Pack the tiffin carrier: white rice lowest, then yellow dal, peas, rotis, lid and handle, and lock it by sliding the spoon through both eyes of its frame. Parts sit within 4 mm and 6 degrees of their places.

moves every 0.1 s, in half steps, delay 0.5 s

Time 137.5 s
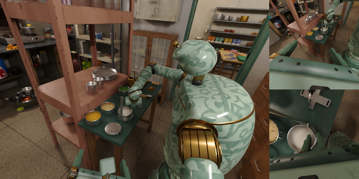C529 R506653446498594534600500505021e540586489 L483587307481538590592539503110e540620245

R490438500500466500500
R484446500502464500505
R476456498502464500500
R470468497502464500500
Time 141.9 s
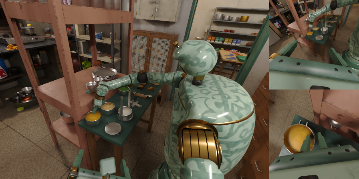C529 R433661440463593492480500598026e521594465 L484587306481538590592539503110e540620245

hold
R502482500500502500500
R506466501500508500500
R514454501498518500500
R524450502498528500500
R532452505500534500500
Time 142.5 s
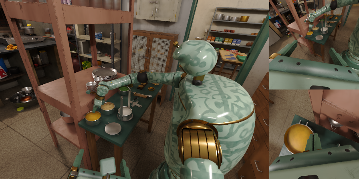C529 R433661440463593493481500598004e521594465 L484587306481538590592539503110e540620245

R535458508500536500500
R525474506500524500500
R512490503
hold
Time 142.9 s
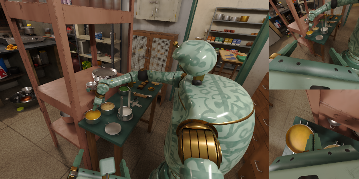C529 R434656440463593495488500599005e521591467 L483587306481538590592539503110e540620245

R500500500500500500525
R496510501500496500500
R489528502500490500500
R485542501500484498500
